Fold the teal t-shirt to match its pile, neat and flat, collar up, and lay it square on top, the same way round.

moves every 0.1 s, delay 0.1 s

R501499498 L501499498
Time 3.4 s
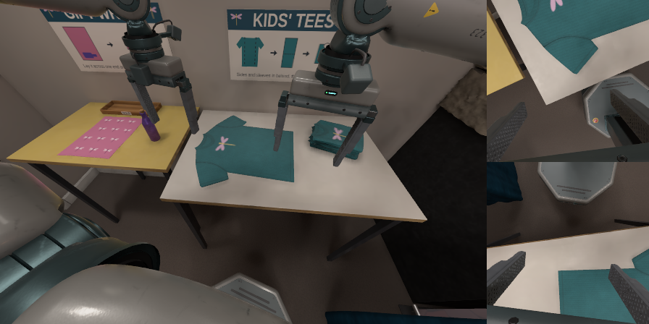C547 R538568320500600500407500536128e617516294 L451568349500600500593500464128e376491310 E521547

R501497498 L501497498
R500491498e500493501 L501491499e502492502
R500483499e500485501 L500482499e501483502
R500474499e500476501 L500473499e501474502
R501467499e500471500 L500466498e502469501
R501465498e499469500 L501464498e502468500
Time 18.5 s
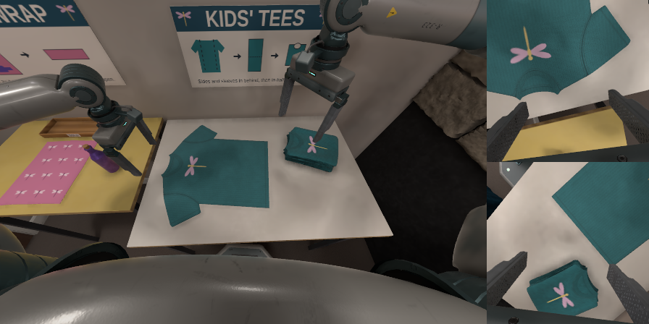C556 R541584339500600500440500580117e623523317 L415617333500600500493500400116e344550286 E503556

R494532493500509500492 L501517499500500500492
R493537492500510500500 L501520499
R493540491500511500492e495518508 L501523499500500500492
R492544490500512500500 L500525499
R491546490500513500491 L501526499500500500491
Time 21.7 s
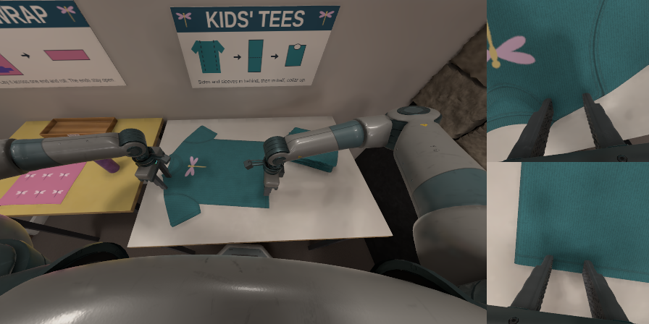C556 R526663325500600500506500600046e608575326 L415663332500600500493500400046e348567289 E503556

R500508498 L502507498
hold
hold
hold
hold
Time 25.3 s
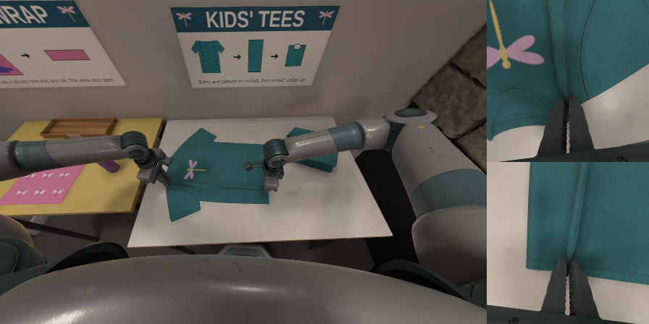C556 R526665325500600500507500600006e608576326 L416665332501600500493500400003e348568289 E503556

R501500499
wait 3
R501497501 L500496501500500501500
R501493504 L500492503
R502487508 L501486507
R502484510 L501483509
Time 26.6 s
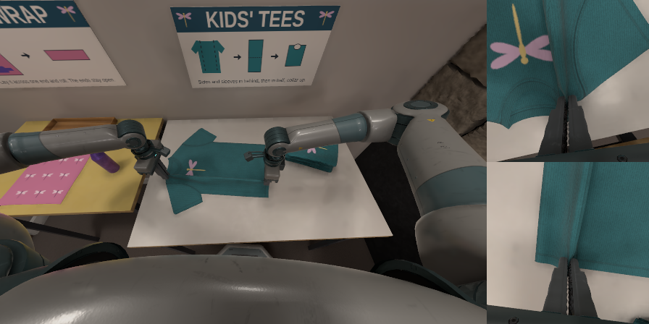C556 R526657330500600500507500600003e609570327 L416657338500600500493500400003e349565291 E503556

R503471522 L501471522
R504471523 L502470524
R503470525 L502470525
R503470525e500478503 L502470525
R503470526e500477503 L502469526
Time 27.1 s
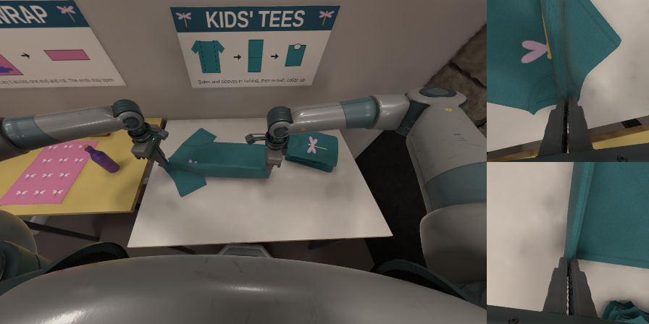C556 R527646340500600500507500600003e610562328 L416646347500600500493500400003e351562295 E503556

R503470526 L503469526
R502470526 L502470525
R502471525 L503471525
R502472524 L502472525e510488516
R503473523 L502473523
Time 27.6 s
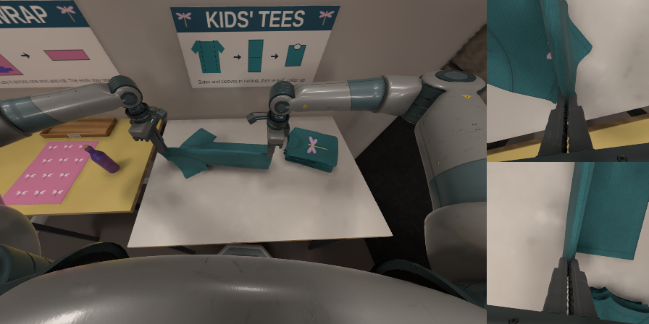C556 R528634350500600500507500600003e609553329 L417634358500600500493500400003e354558301 E503556

R503475522 L502474522
R503478520 L503477520
R502480518 L502479518
R502482516 L502482516
R502485513 L502484513
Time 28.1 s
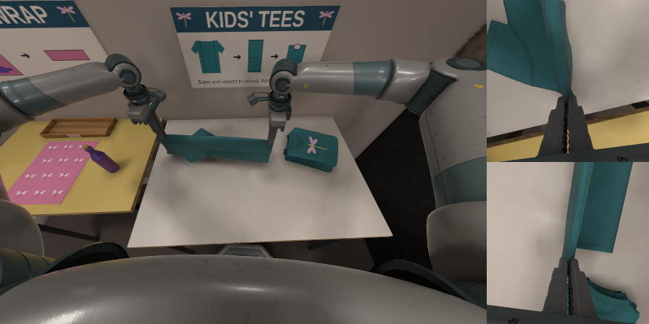C556 R528625359500600500507500600003e608548329 L417625367500600500493500400003e358554306 E503556

R502489508
R501494503 L501494503
hold
hold
hold
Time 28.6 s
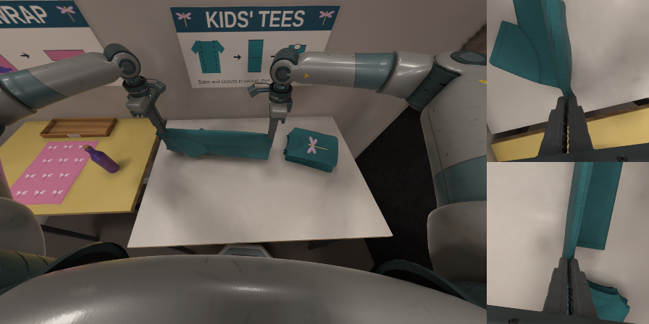C556 R529621363500600500507500600003e607546330 L418621370500600500493500400003e359552308 E503556

hold
hold
hold
hold
hold
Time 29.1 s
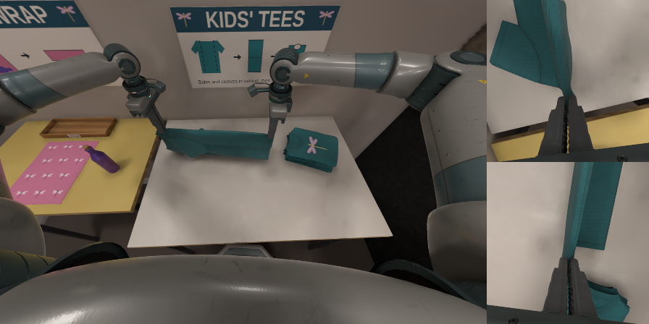C556 R529621363500600500507500600003e607546330 L418621370500600500493500400003e359552308 E503556

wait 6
R501500496501500500500 L501499496501500500500
R501500493503500500500 L501500493503500500500
R500502489504500500500 L500502489504500500500
R500504486505500500500 L500504486505500500500
R500507484506500500500 L500507484506500500500
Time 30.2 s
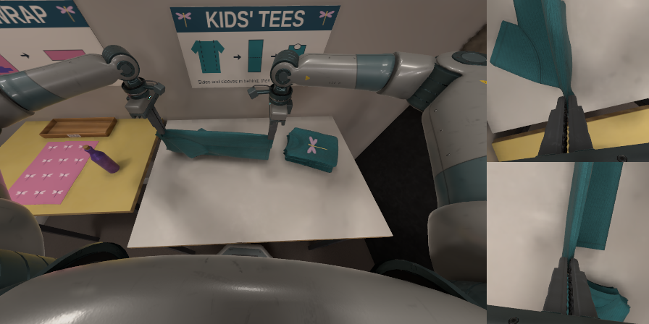C556 R529621361500600502507498600003e608546329 L418621369500600502493502400003e358553306 E503556

R500511483506500500500 L500510483506500500500
R500514481507500500500 L500513481507500500500
R500516480508500500500 L500515480508500499500
R500518478508500499500 L499518479508500499500
R500520477509500499500 L499520478509500499500
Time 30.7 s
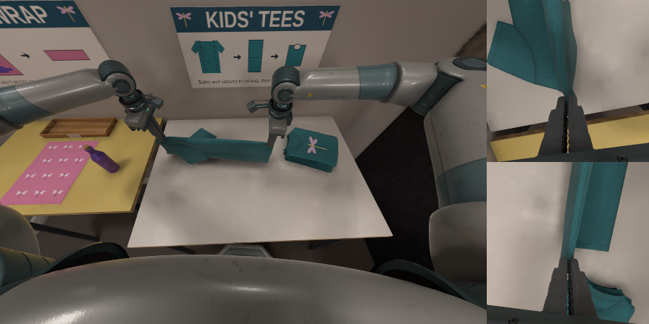C556 R528626355500599511507489599003e610548328 L417626363500599511493511401003e353555299 E503556

R500523477509500499500e499514500 L499522477509500500500
R499524477509500499500e498515501 L499523476509500500500
R499525476509500499500 L499524475509500499500
R499525475509500500500 L499525475510500499500
R499525474510500500500 L500525475510501499500
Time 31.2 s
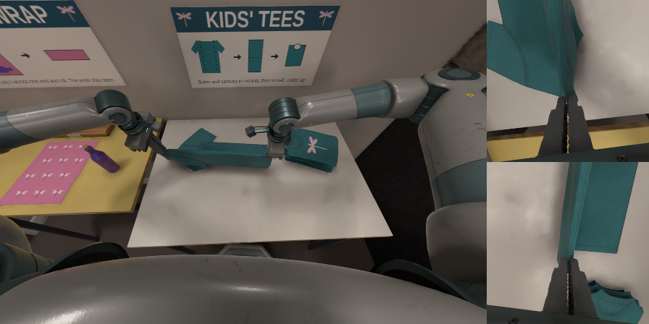C556 R528635347502597524507476597003e610554328 L417635354501597524494524403003e347558289 E503556

R499526474510500500500 L500525475510501499500
R500526475510500499500 L500525475510500499500
R500526476510500499500 L499526475510500499500
R499525476510500499500 L499525476510500500500
R499524477510500499500 L499524476509500500500
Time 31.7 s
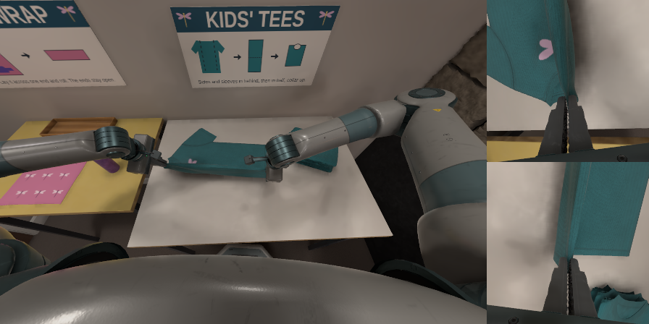C556 R527646337503593537506463593003e607565329 L416646345502593537494537407003e343562279 E503556

R499524477509500499500 L499523477509500500500
R500523478509500500500e485531498 L500522478508500499500
R500521479508500500500e486529497 L500521480508500499500
R500519481508500500500 L500519481508500499500
R500518483507500499500 L500517482507500500500
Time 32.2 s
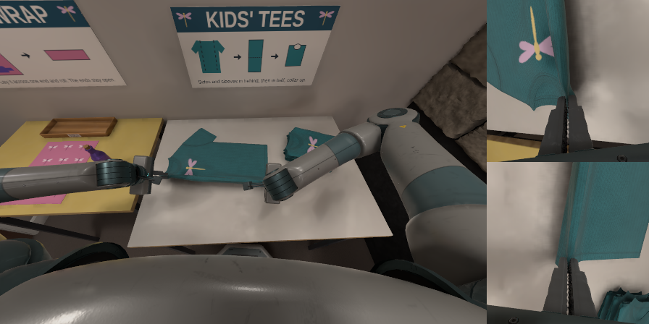C556 R526655328503588548506452587003e601579328 L415655336503588548494548412003e341566272 E503556

R499517484506500499500 L500516484506500500500
R499515486505500500500 L500514486505500500500
R500512488504500500500 L500512488505500500500
R501507492503500500500 L500507492
hold
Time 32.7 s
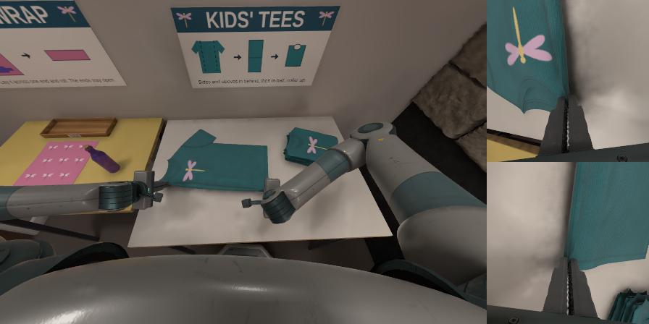C556 R526662323504583555506445583003e596589326 L415662330503583555494555417003e340570268 E503556

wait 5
R501500499
hold
hold
R501499501500500500517 L501498500500500500516
R501498502 L501498501
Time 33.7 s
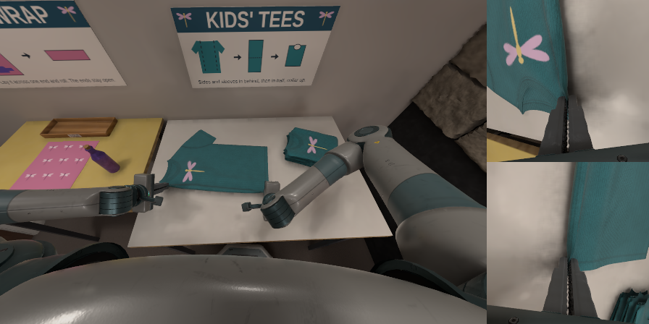C556 R526664322504583556506444582003e595591326 L415663329503583556494556418003e340570268 E503556

hold
R501500498 L501499499
R501496495498500500500 L501495496498500500500
R501491492496500500500 L500490493497500500500
R500487489493500501500 L500485490493500500500
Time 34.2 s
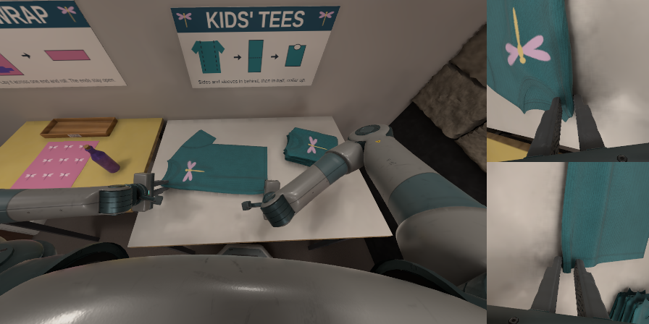C556 R526663322504583556505444582020e595590326 L415663329504583556494556417019e340570268 E503556

R500484489489500501500 L500484489489500501500
R500485489485500501500 L500484489484500501500e500484509
R500485490482500501500 L501484489482500502500
R501489492485500501500 L501488492485500501500
hold
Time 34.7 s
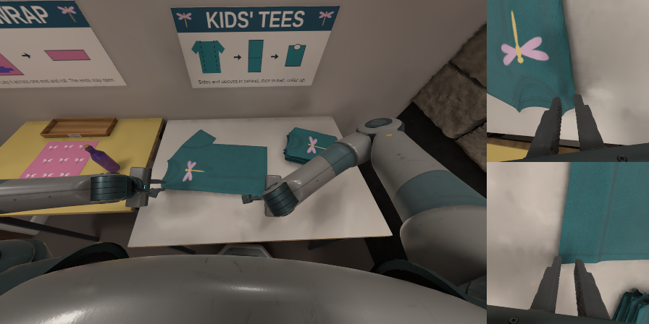C556 R526657318503590543506457590020e598584328 L415657326503590543494543410019e340565269 E503556

hold
hold
R500499499
L501499499
R501495506498500500506 L501495506498500500507
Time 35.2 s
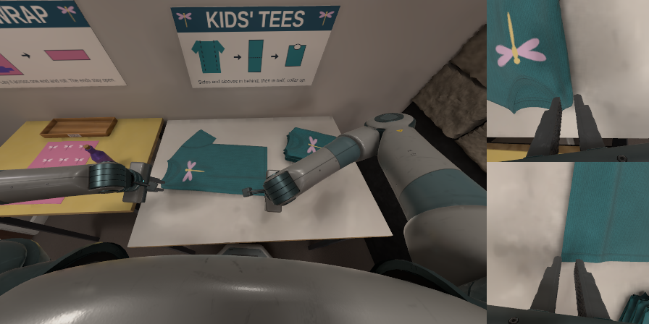C556 R526656317503594535506465593020e601581328 L415656325502594535494535407019e340563270 E503556

R502489519494500501500e513474502 L502488518494500501500
R502482531491500501508 L503482531491500501511
R502480538489500501500 L504480538489500501500
R501482539488500501504 L505482540488500501504
R501486539487500502500 L504485538488500501500
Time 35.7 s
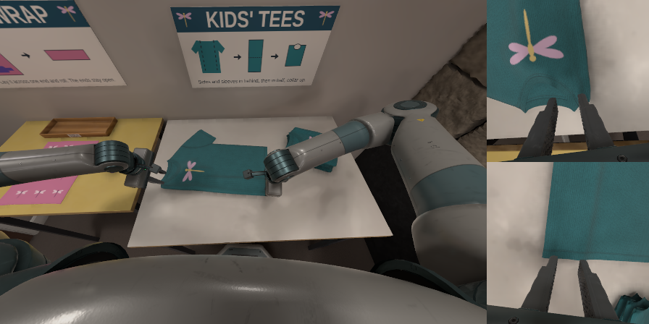C556 R526651327502597526506474596036e605572328 L415651334501597526494526404036e342562277 E503556

R501490538489500502500 L504489537489500501503
R502495538491500502500 L504494537491500500500
R502498537493500501505 L504498537493500500503
R502501537495500501500 L504501537494500500500
R502503536495500500500e496495503 L504503536495500501500
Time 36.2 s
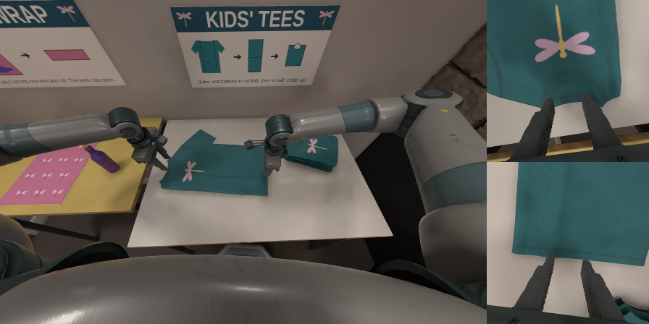C556 R527648342501599512507488599041e609564328 L416648349501599512493512401042e348562291 E503556

R502505535496500501500e492497504 L504504536495500501500
R503507535495500501504 L504506535496500501503
R503510534495500501500 L503509534496500501500
R502513533495500500500 L503513533496500501500
R502516532496500500500 L503516532495500501500e525507529
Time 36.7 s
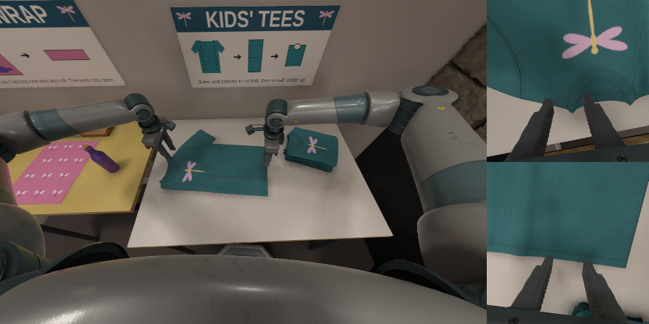C556 R527651357500600504507496600045e607563329 L418651364500600504493504400045e356564302 E503556

R502515527497500500500 L503515526496500500500
L502510516
hold
R501500500
L501498499
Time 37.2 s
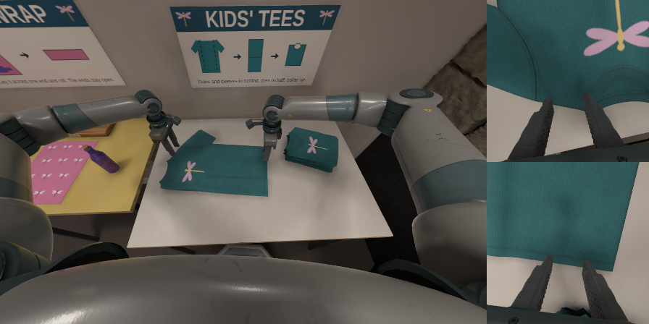C556 R528656365500600500507500600045e602566330 L418656372500600500493500400045e363567310 E503556

hold
R501501500 L501499500
R501504500 L501503500
R500507499 L501507499
R500512499 L501512499
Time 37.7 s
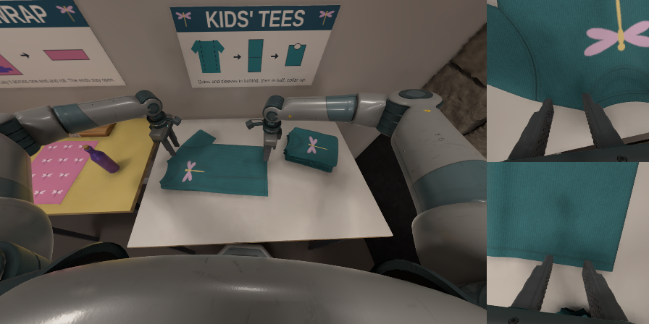C556 R528657365500600500507500600045e602566330 L418656372500600500493500400045e363567310 E503556

R500515499 L501515500
R501517500 L501517500
R501517500 L501517501
R501516500 L501515500
R501513499 L501513500
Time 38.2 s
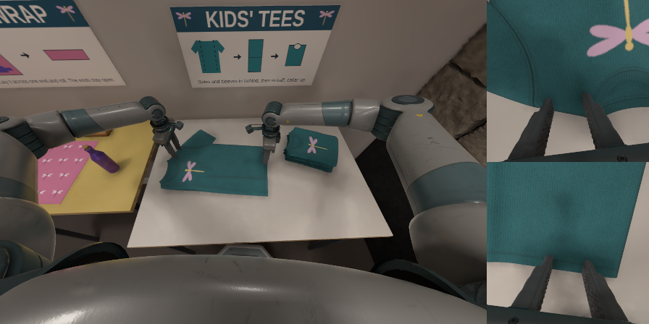C556 R528663365500600500507500600045e601570330 L418663373500600500493500400045e365570311 E503556

R501508499
hold
R501504499500500500495 L501502499500500500496
hold
hold
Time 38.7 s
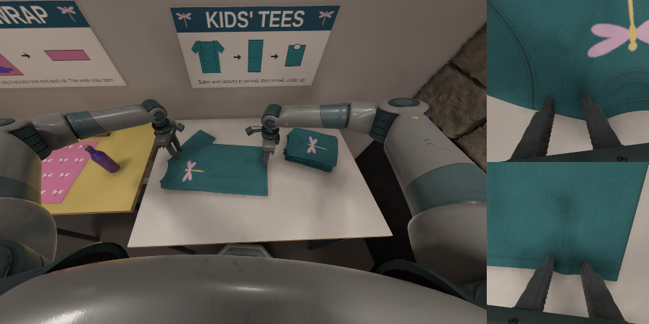C556 R527665366500600500507500600041e600571330 L418665373500600500493500400041e365571312 E503556

hold
R501503499500500500495 L501502499500500501494
hold
R501503499500500500495 L501502499500500500495
L501502499500500500500
R501503499500500500494 L501502499500500500495
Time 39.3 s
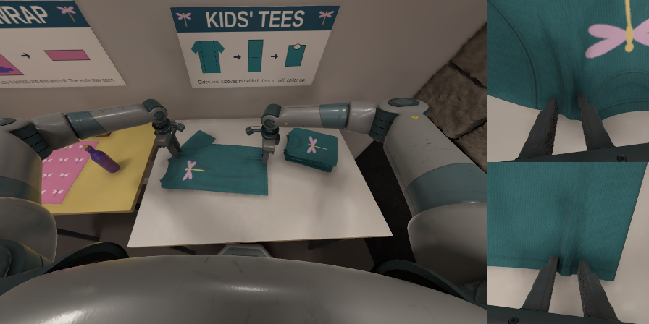C556 R527665366500600500507500600031e600571330 L418665373500600500493500400030e365571312 E503556

hold
R501503499500500501495 L500502499500500500495
hold
R502503498500500500495 L500502499500500500494
R502503498500500500500
